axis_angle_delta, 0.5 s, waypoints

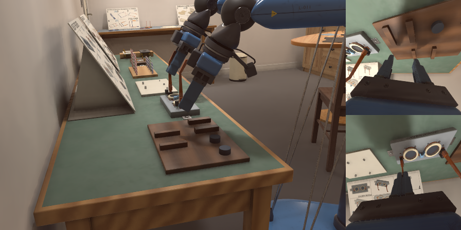R 519 -190 104, 52 0 -85, 1 100 0, 3. L 540 71 83, 45 -21 -87, 43 90 0, 52. Base. Camera 723 731 302, -20 -92 -35, -97 23 -4

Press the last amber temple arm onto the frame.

right position: -0.1 0.0 -0.4; gripper: 0.0
left position: 0.0 0.0 0.0
base: 0.0 0.0 0.0
